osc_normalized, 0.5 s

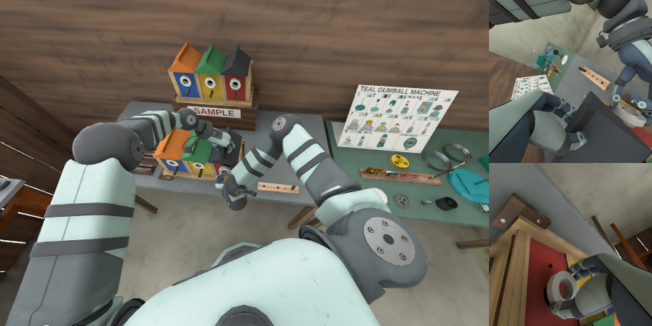R 473 -69 879, 94 -32 -11, 13 64 -76, 44, tips 11 15 106, 19 72 107, 3 71 107, -8 32 71. L 520 -89 978, 16 -9 -98, 45 89 -1, 18, tips 12 -23 105, 20 -53 105, 5 -54 105, -8 -34 56. Base. Camera 114 -25 1518, 50 -19 -85, -35 -94 0

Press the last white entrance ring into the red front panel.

[0.005, -0.005, 0.001, 0.001, -0.005, 0.002, 0.27, 0.000, 0.000, 0.000, 0.000, 0.000, 0.000, 0.000, 0.000, 0.000, 0.000, 0.000, 0.000, 0.000, 0.000, 0.000, 0.000, 0.000, 0.000, 0.96, 0.003, -0.009, 0.000, 0.000, 0.000, 0.000, 0.000, 0.000, 0.000, 0.000, 0.000, 0.000, 0.000, 0.000, 0.000]
